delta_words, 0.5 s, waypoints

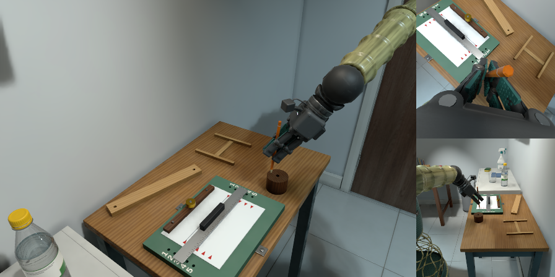R 155 457 649, -59 80 4, 14 5 99, 6. Base. Camera 1375, -2 53 85, 100 4 0

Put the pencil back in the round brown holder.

R right 25 down 15 away 14 tipaway 3 cw 7 close 6 B500500500
